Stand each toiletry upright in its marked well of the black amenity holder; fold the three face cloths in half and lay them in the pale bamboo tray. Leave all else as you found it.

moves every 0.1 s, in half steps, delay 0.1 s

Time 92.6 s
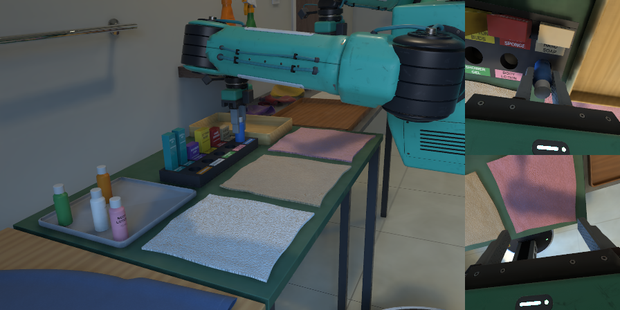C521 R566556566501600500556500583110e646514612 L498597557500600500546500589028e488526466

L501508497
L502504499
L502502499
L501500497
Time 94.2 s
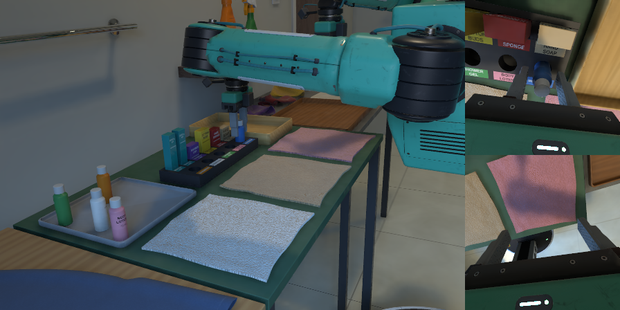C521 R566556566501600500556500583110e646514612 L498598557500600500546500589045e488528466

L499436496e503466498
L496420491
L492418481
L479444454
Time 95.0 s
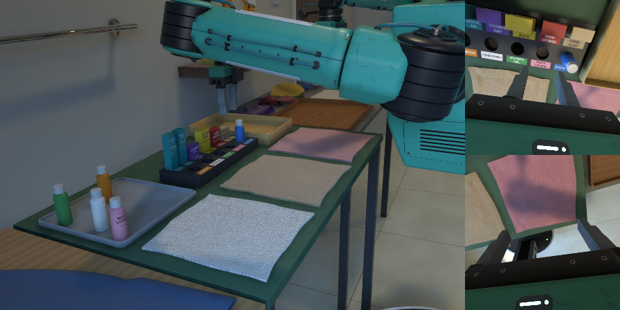C521 R566556566501600500556500583110e646514612 L490578541500600500546500589045e481516451

L462500413e472502420
L462500413e476502420
L460500414e481502419
L461498415e485502419
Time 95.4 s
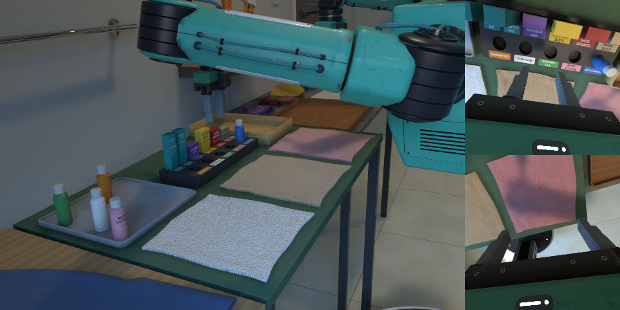C521 R566556566501600500556500583110e646514612 L482578522500600500546500589045e475515432

L461498415e488504417
L462498413e491508417
L463498414e495510420
L461498415e499508419
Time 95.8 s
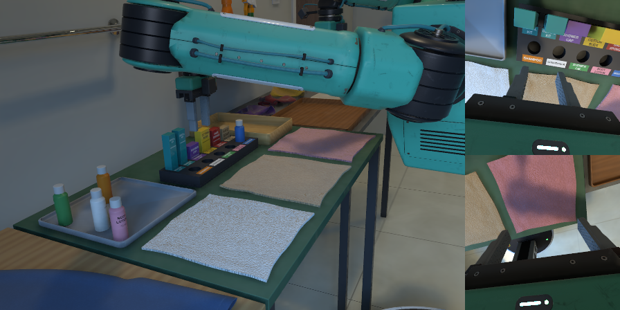C521 R566556566501600500556500583110e646514612 L474578504500600500546500589045e472516413

L460500414e503508421
L463498414e507506424
L463498414
L461498415
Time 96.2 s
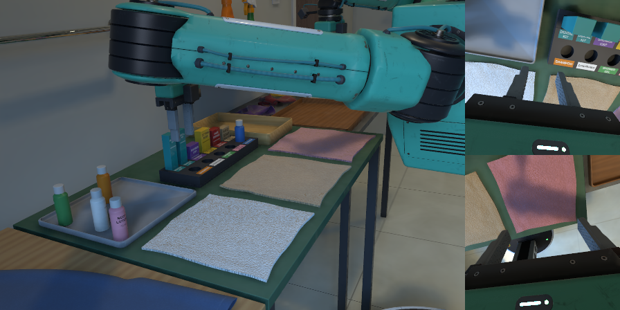C521 R566556566501600500556500583110e646514612 L465578485500600500546500589045e473517395

L461500415
L461500415
L461498415e521508434
L464498416e523506437
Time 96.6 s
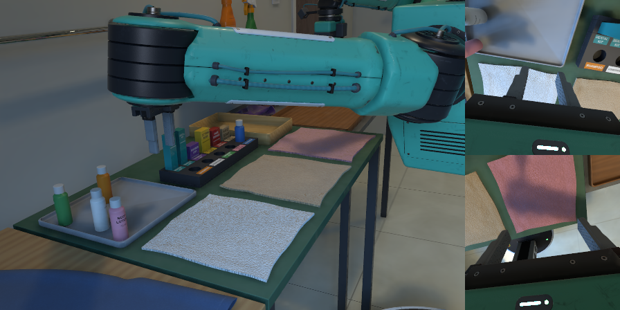C521 R566556566501600500556500583110e646514612 L457579466500600500546500589045e477521378

L463498414500500500500e526510438
L461498415
L461498415
L462500417
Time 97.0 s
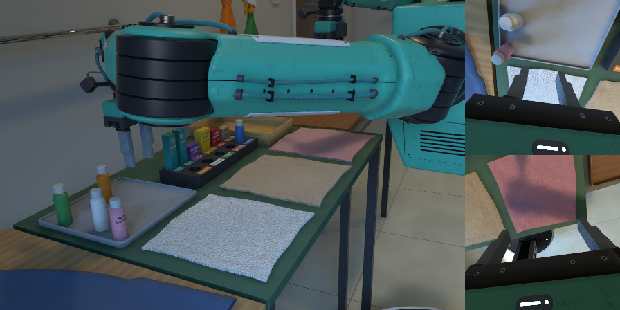C521 R566556566501600500556500583110e646514612 L448578448500600501546499589045e483523363

L465506420
L472522435
L481536453
L491536475
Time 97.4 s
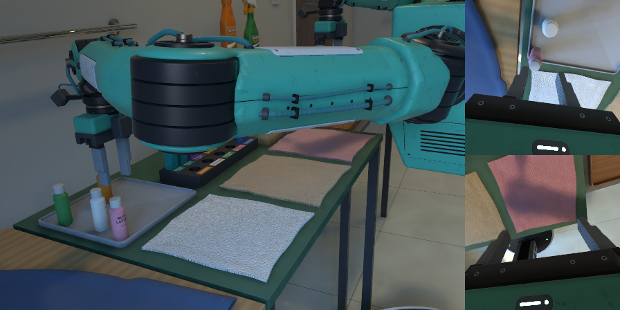C521 R566555566501600500556500583110e646514612 L441582432500600501546499589045e489527353

L496524491
L501510497
hold
L503498501
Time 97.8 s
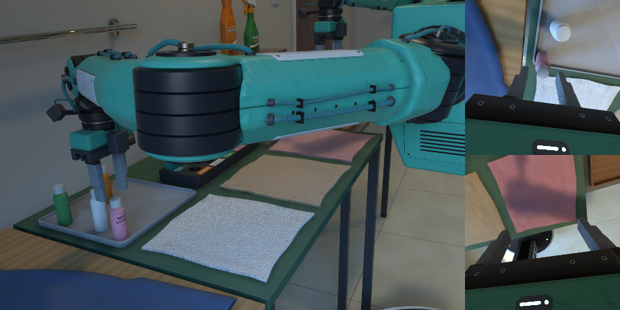C521 R566556566501600500556500583110e646514612 L440587430500600500546500589045e490529351

L503498501
hold
hold
L503498501
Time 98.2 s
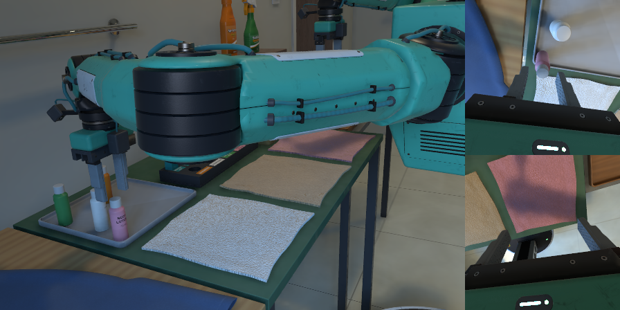C521 R566556566501600500556500583110e646514612 L440587430500600500546500589045e490529351

L504498502
hold
hold
hold
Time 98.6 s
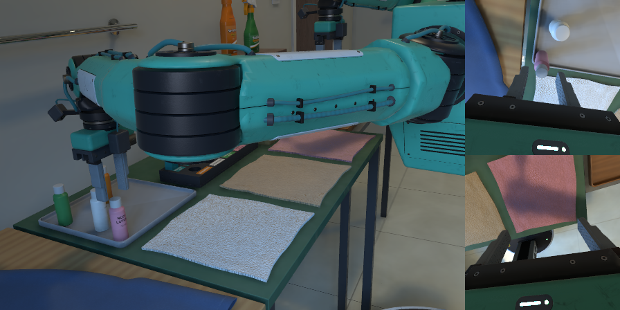C521 R566556566501600500556500583110e646514612 L440587430500600500546500589045e490529351

L503504501
L503512501e498494504
L502526499
L502536499
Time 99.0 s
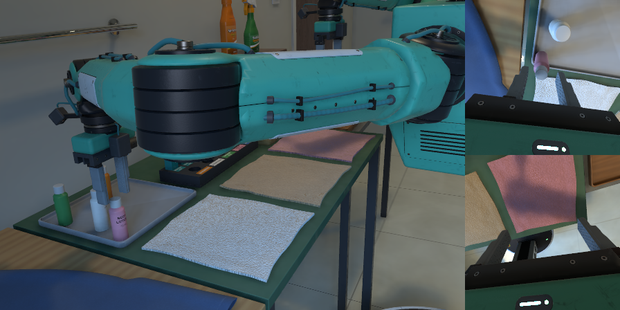C521 R566556566501600500556500583110e646514612 L440589430500600500546500589045e490529352

L502542499
L502540499
L502528499
L503516501
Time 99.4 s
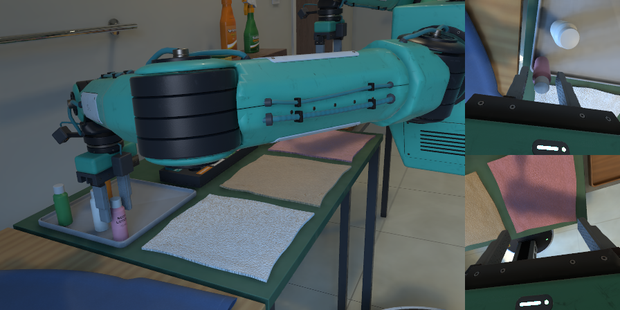C521 R566556566501600500556500583110e646514612 L440598430500600500546500589045e489530352

L503506501
hold
L502498499
hold
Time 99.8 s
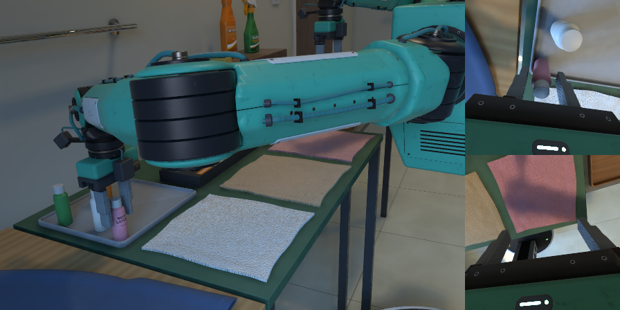C521 R566556566501600500556500583110e646514612 L440600430500600500546500589045e489531352

L502498499500500500496
hold
L503498501500500500496
hold
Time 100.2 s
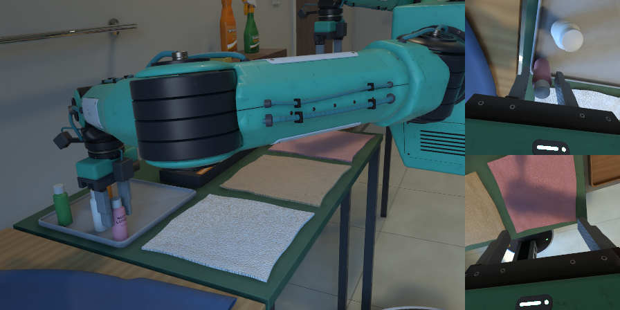C521 R566556566501600500556500583110e646514612 L440600430500600500546500589038e489531352

L502498499500500500496
L502498499
L502498499500500500496
hold
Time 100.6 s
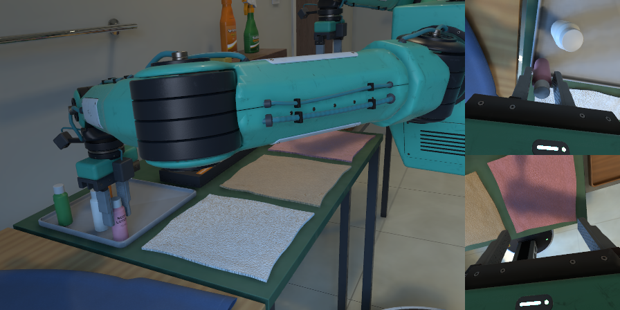C521 R566556566501600500556500583110e646514612 L440600430500600500546500589030e489531352

L503498501500500500496
hold
L502498499500500500496
hold
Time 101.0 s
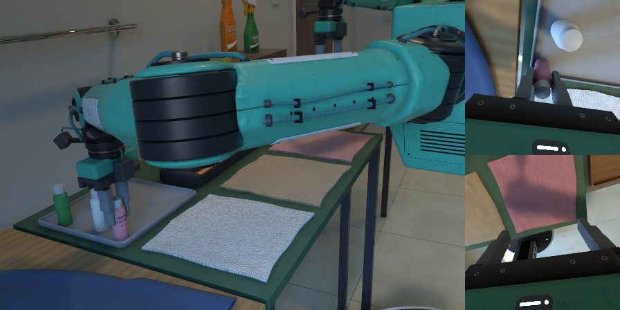C521 R566556566501600500556500583110e646514612 L440600430501600500546500589028e489531352

hold
hold
L503488501
L503476501
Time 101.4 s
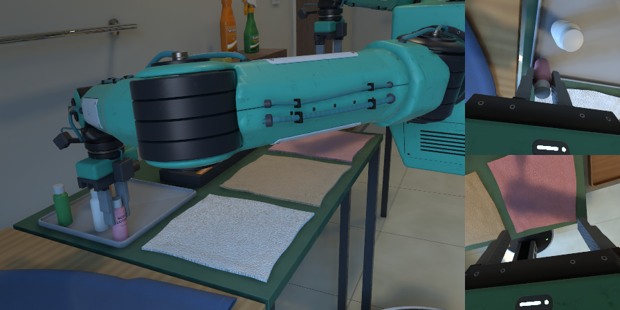C521 R566556566501600500556500583110e646514612 L440600430501600500546499589028e489531352

L502458499
L503442501
L505428508
L510426519498500501500e491478515
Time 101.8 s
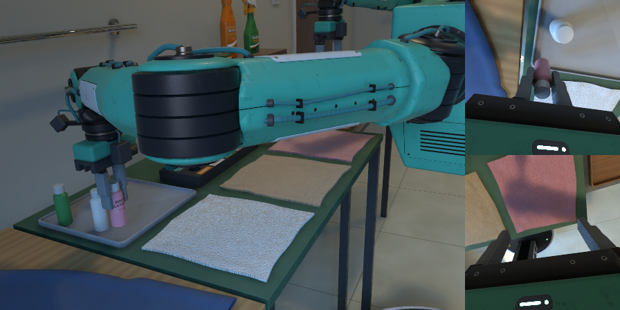C521 R566556566501600500556500583110e646514612 L441590430501600500546499589028e490530351

L520448542e484472527
L532474563
L537490574
L538496576
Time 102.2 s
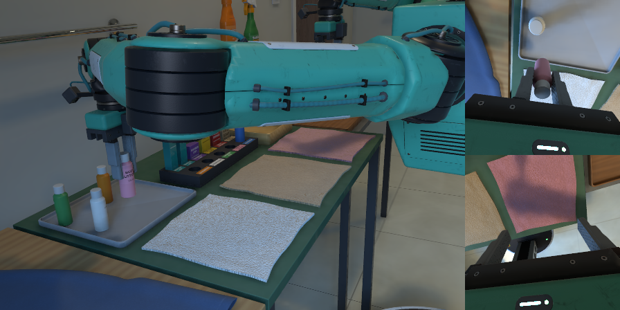C521 R566556566501600500556500583110e646514612 L445581441500600500546500589028e487525356

L537498574
L537498574
L536498577e475484560
L536498577
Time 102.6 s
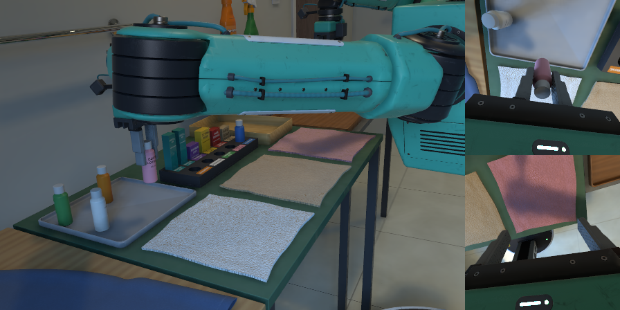C521 R566556566501600500556500583110e646514612 L453581457500600499546500589028e481523368

L537498574
L537500574
L535498575
L536498577e484490570
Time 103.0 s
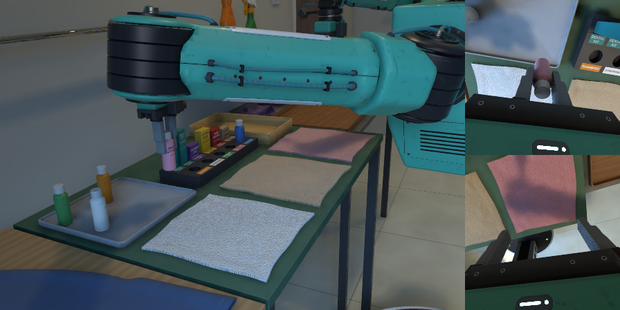C521 R566556566501600500556500583110e646514612 L460581474500600499546501589028e476521382

L537498574e488486573
L537498574e490488576
L537498574
L537498574
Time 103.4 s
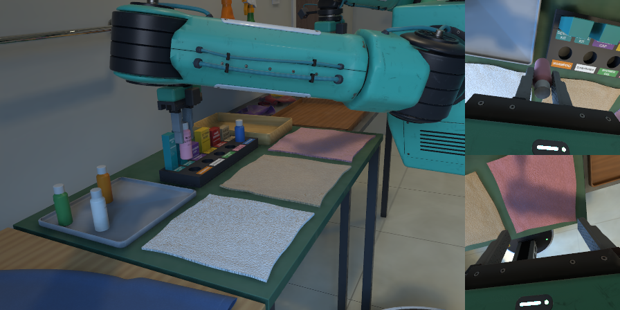C521 R566556566501600500556500583110e646514612 L468581491500600499546501589028e473518398

L537498574
L537498574
L535498575501500502500e506494578
L535498575e509494580
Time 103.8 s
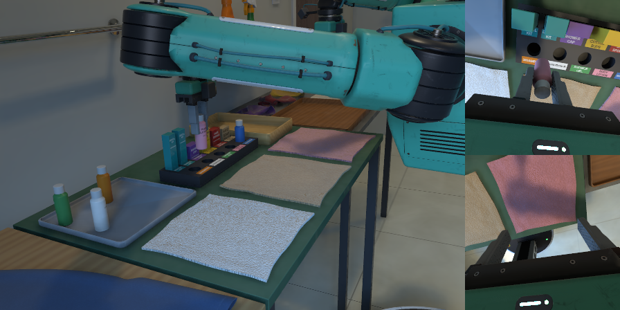C521 R566556566501600500556500583110e646514612 L475581508500600499546501589028e472518414

L537498574e511500579
L536500572e514500577
L536500572
L536498572
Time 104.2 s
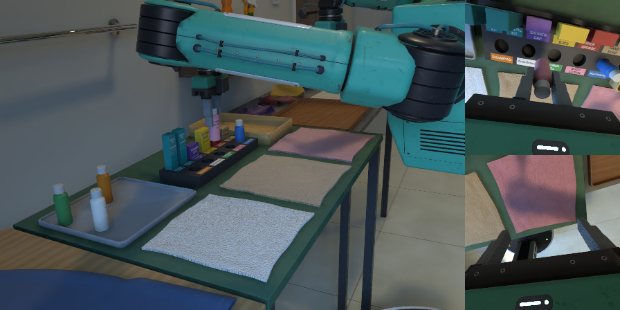C521 R566556566501600500556500583110e646514612 L482581525500600499546501589028e475516432

L536502572
L533508569
L524526551
L515540531e512522537
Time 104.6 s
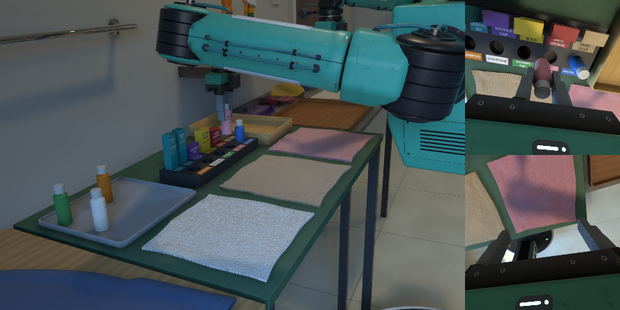C521 R566556567501600500556500583110e646514612 L490583541500600499546501589028e479518448

L506538513e507514517
L503524501e502512506
L502510496
hold
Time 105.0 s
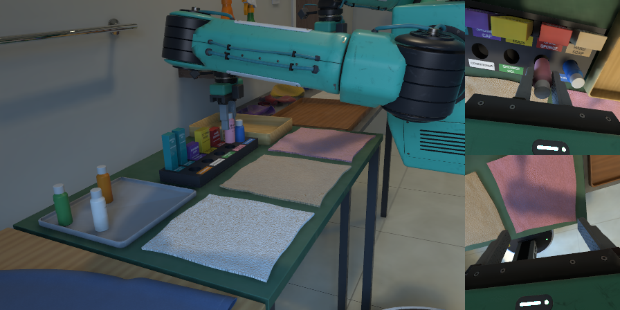C521 R566556566501600500556500583110e646514612 L491590544500600500546501589028e481522453

hold
hold
hold
L499498496
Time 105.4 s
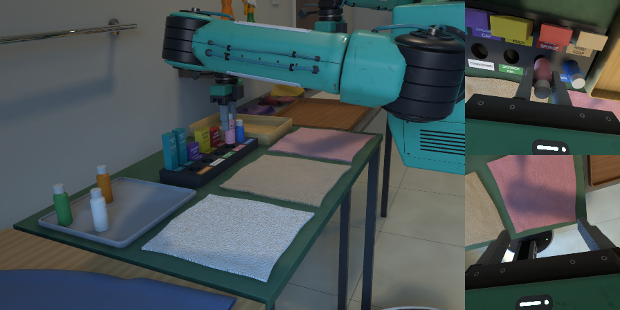C521 R566556566501600500556500583110e646514612 L491590544499600500546501589028e481522453

L498498494
hold
hold
hold
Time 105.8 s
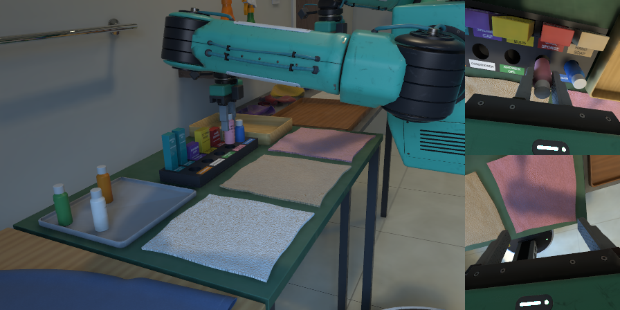C521 R566556566501600500556500583110e646514612 L491590544499600500546501589028e481522453

L499502498
L500506500
L502508499
L501506497
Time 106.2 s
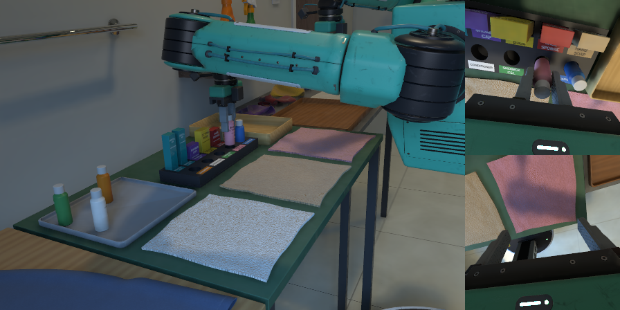C521 R566556566501600500556500583110e646514612 L490592544500600499546501589028e481522453

L501508497
L501510497
L501514497
L501516497
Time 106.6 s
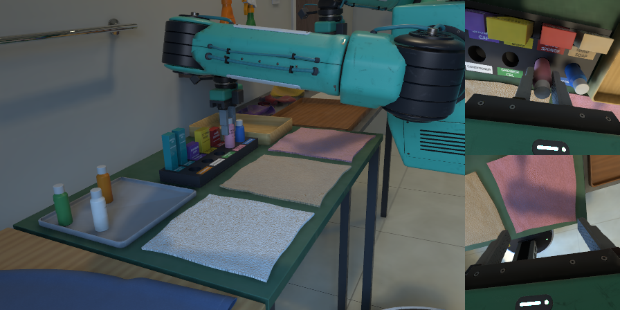C521 R566556566501600500556500583110e646514611 L490594544499600500546501589028e481524453

L501516497
L501514497
L502510499
L502508499
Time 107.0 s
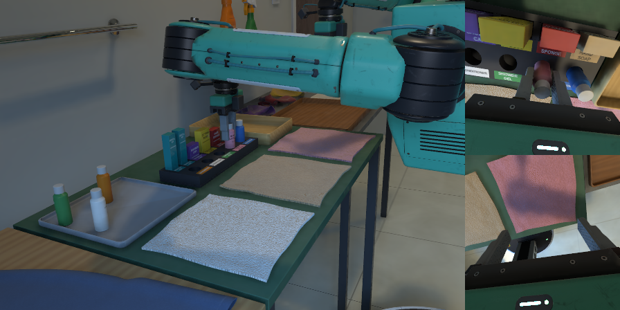C521 R566556566501600500556500583110e646514611 L490598544499600499546501589028e480526453

L501504497
L501502497
hold
hold
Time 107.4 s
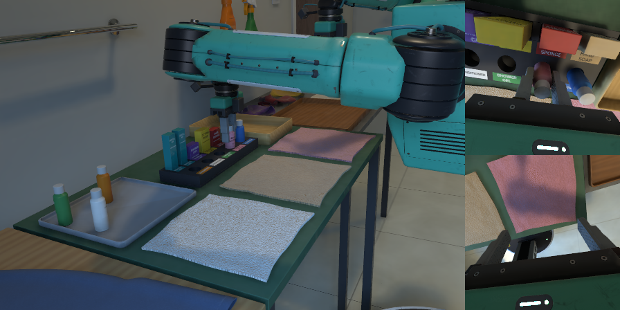C521 R566556566501600500556500583110e646514611 L490599544499600499546501589028e480527453

hold
L501498497500500500515
hold
hold
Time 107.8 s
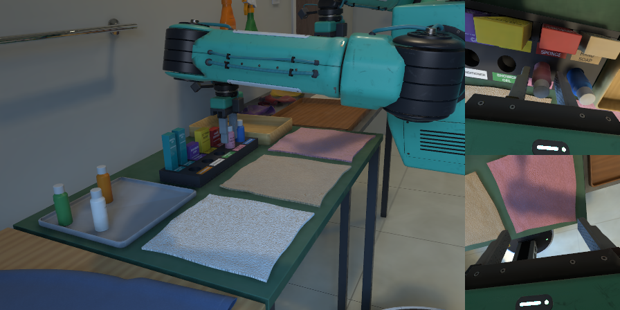C521 R566556566501600500556500583110e646514611 L490599544499600499546501589043e480527454

hold
hold
hold
L501488497502500499503
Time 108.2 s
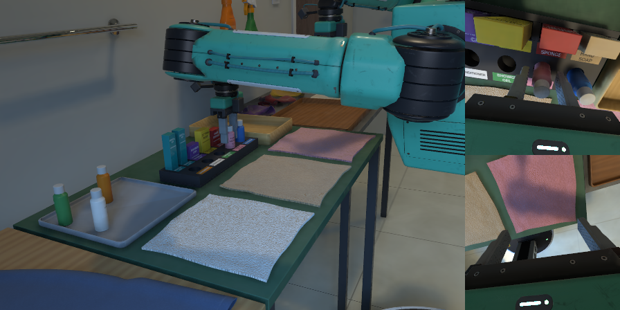C521 R566556566501600500556500583110e646514611 L490599544499600499546501589043e480527454

L501474497
L501454497
L499436496e504464499
L497420495
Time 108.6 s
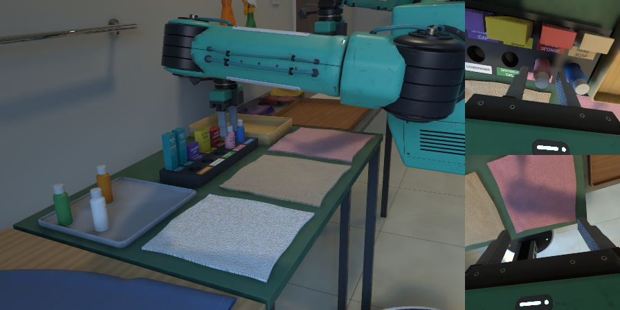C521 R566556566501600500556500583110e646514611 L490592544500600500546500589046e480525453

L491416487
L471440464
L451470444
L439486432e478492438
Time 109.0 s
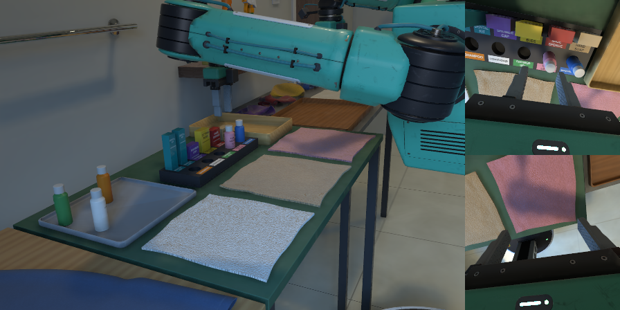C521 R566556567500600500556500583110e646514612 L486578539500600500546500589046e480517448

L437494429
L440498430
L441500429
L438500428e486504435
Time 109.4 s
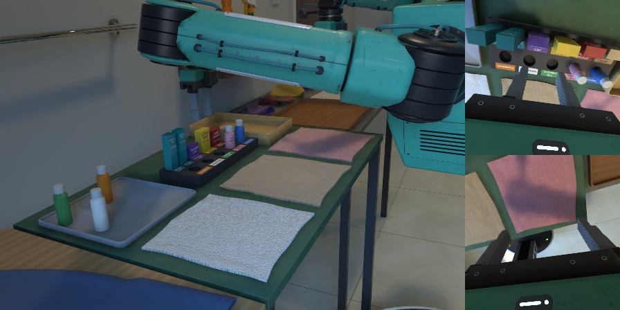C521 R566556566501600500556500583110e646514611 L473577524500600500546500589046e475516433

L438500431e490500442
L438498431
L440498430
L440498430
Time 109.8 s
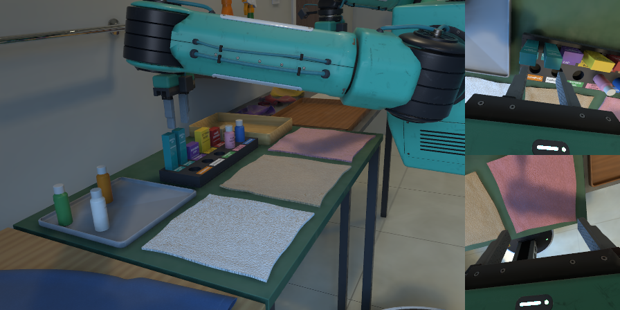C521 R566556566501600500556500583110e646514612 L459577508500600500546500589046e472517418

L439498432
L438498431e500504452
L440500430e501504454
L441498431e502508456
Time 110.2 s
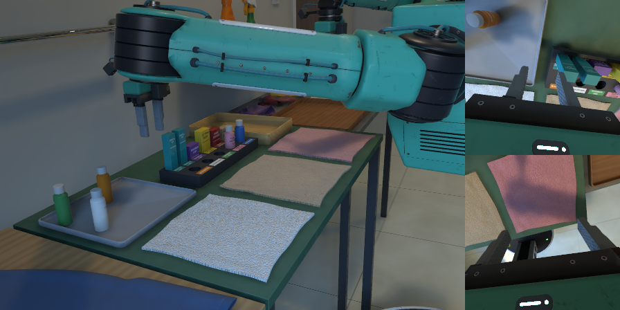C521 R566556566501600500556500583110e646514612 L445577493500600500546500589046e472519405

L441498431e503508460
L438498431e503508465
L438498431e504508466
L440500430e505506468
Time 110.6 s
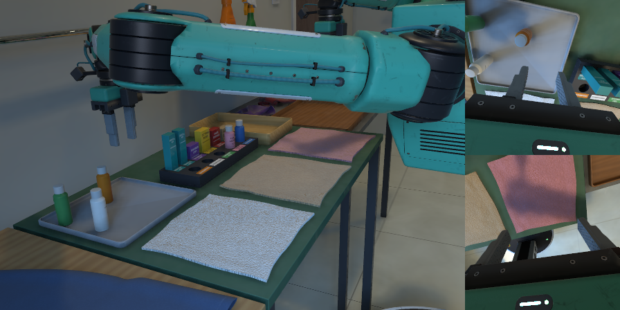C521 R566556566501600500556500583110e646514612 L432577478500600500546500589046e473520395

L440498430
L439498432
L439500432
L441502431
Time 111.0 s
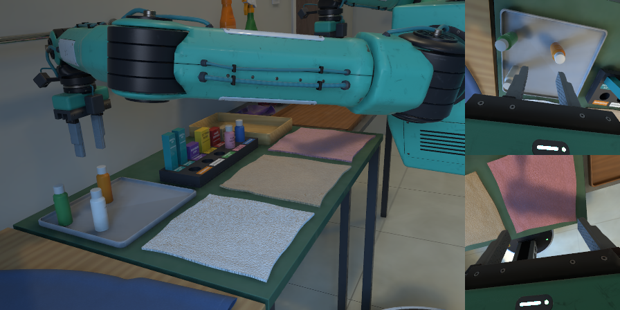C521 R566556566501600500556500583110e646514612 L418577463500600500546499589046e474522388

L443508435e502506492
L454526449e499510498
L471540466e497520502
L486538483e496518505
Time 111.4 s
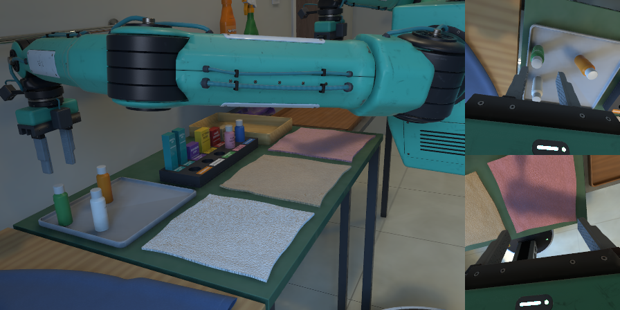C521 R566555566501600500556500583110e646514612 L407582450500600500546499589046e474524385

L496524493
L502508499
hold
hold
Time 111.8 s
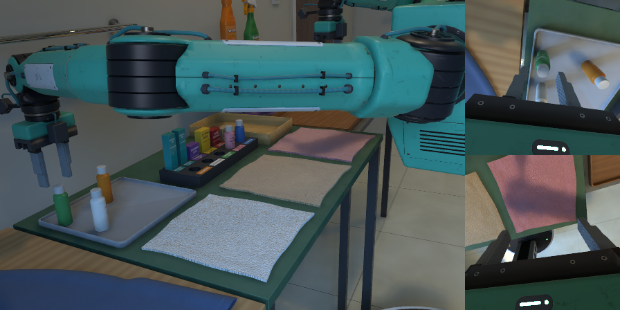C521 R566556566501600500556500583110e646514612 L406587449500600500546500589046e474526385

hold
hold
hold
L504498502
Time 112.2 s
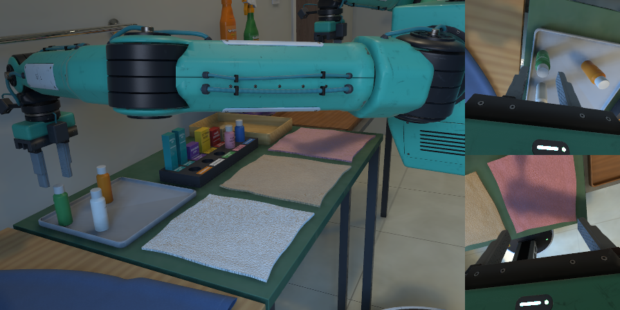C521 R566556566501600500556500583110e646514612 L406587449500600500546500589046e474526385

hold
hold
hold
L502506499
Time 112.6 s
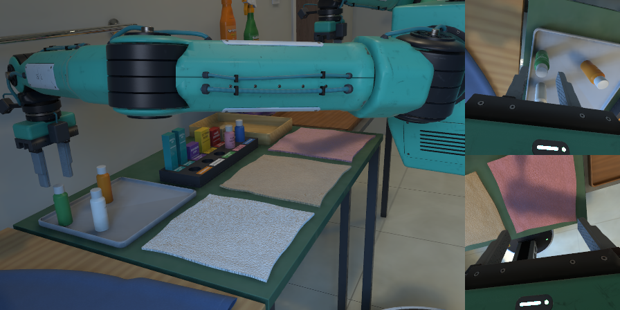C521 R566556566501600500556500583110e646514612 L406587449500600500546500589046e474526385

L502514499
L502526499
L502538499
L502542499
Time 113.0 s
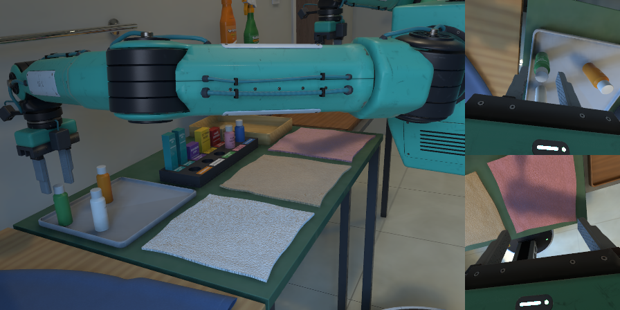C521 R566556566501600500556500583110e646514612 L406591449500600500546500589046e474528385

L502540499
L502530499
L503518501
L503506501
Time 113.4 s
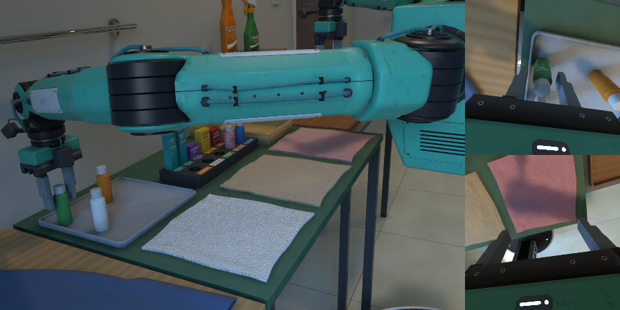C521 R566556566501600500556500583110e646514612 L406600449500600500546500589046e473532386

hold
hold
L502498499500500500496
hold
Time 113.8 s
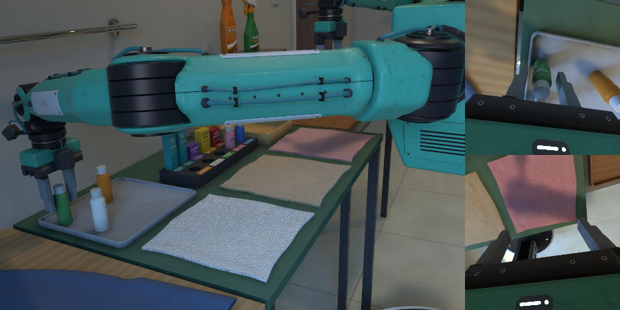C521 R566556566501600500556500583110e646514612 L406600449500600500546500589044e473532386

L502498499500500500496
hold
L502496499500500500496
hold
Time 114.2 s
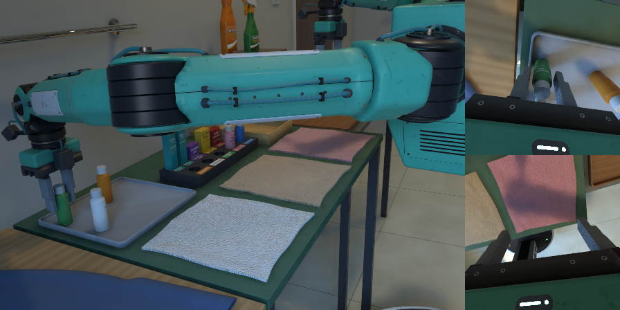C521 R566556566501600500556500583110e646514612 L406600449500600500546500589034e473532386

L503498501500500500496
hold
L502498499500500500496
hold
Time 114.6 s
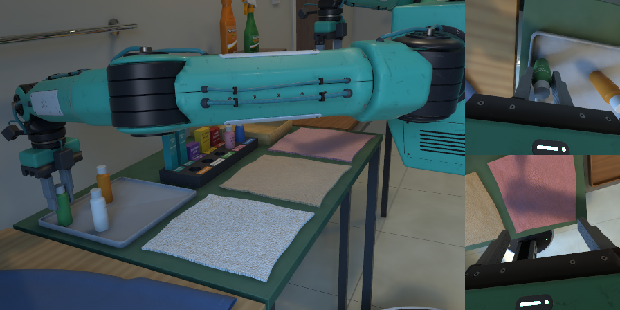C521 R566556566501600500556500583110e646514612 L406600449500600500546500589028e473532386

L502498499500500500496
hold
hold
hold
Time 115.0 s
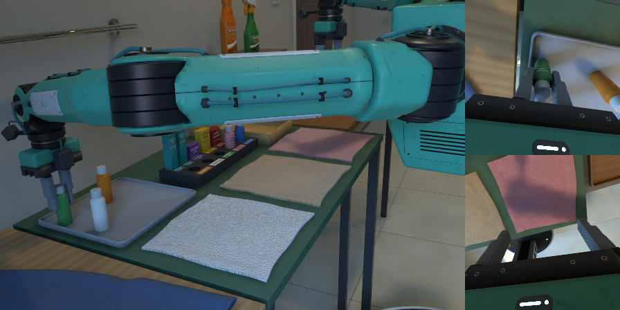C521 R566556566501600500556500583110e646514612 L406600449500600500546500589028e473532386

L503488501e501492504
L503476501e501486504
L502458499e501480504
L502442499
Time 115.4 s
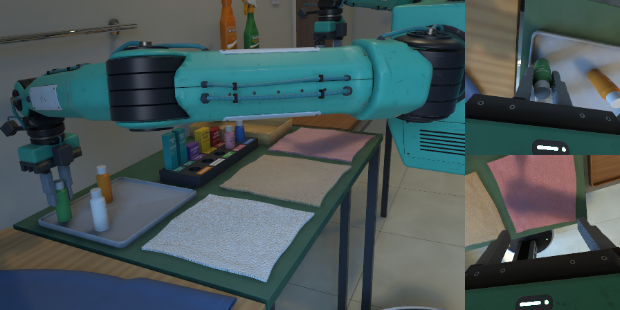C521 R566556566501600500556500583110e646514612 L406597449500600500546500589028e473531386

L502426499
L502418499
L502416499
L505416504
